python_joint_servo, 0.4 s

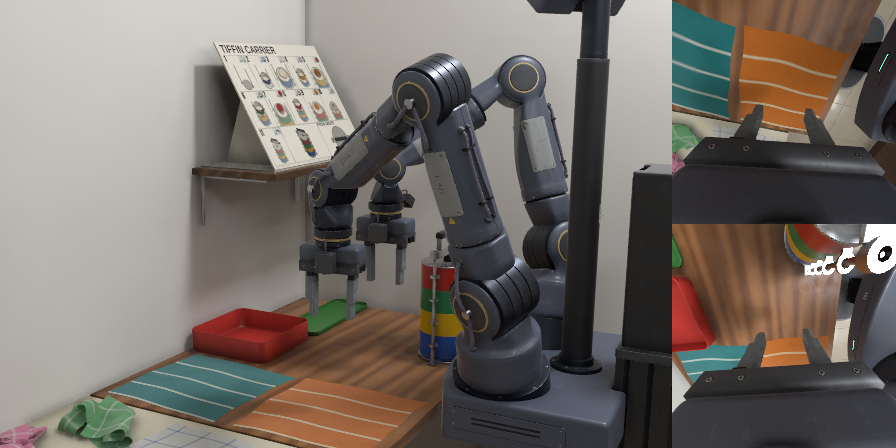R joints -42 24 -14 109 -13 59 128, 371 -60 201, -1 0 -100, -100 1 1, 53. L joints -21 15 -6 116 -22 56 -54, 372 164 188, 0 0 -100, -99 -14 0, 59. Torso joints 516. Base. Camera -339 1480 625, 46 -87 -18, -88 -47 1
right.servo_j([-0.742, 0.416, -0.250, 1.907, -0.234, 1.022, 2.229])
right.gripper.move(0.053)
left.servo_j([-0.363, 0.257, -0.108, 2.030, -0.378, 0.980, -0.946])
left.gripper.move(0.059)
torso.move(0.516)
base.move(0.000, 0.000, 0.000)

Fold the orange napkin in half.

right.servo_j([-0.758, 0.483, -0.238, 1.904, -0.223, 0.964, 2.264])
right.gripper.move(0.056)
left.servo_j([-0.352, 0.285, -0.081, 2.021, -0.384, 0.970, -1.064])
left.gripper.move(0.055)
